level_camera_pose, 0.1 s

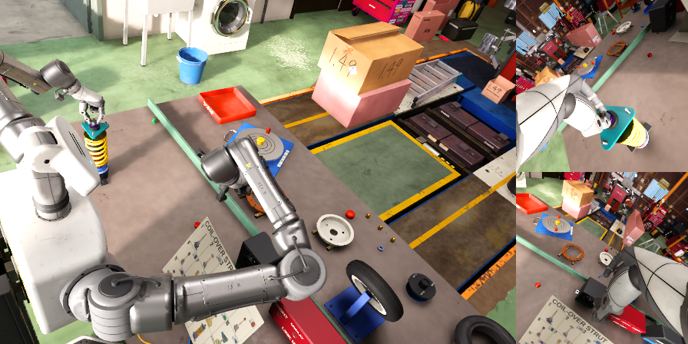R 111 895 831, -6 100 7, 79 0 62, 30, tips 14 19 122, 16 82 123, 7 47 80, -11 43 71. L -430 1065 1273, 0 100 0, -95 0 -30, 3, tips 16 -36 134, 18 -65 135, 7 -47 70, -11 -44 62. Base. Camera 2171, 15 68 72, 98 -21 0
R528724458494600507579500562030t500500500i500500500m500500500r500500500 L392766568500600500405500470003t500500500i500500500m500500500r500500500 B500500500

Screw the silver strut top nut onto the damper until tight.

Ri499500500m500500499 L393766568500600500402500520000t504469487i505528487m500500499r500499499
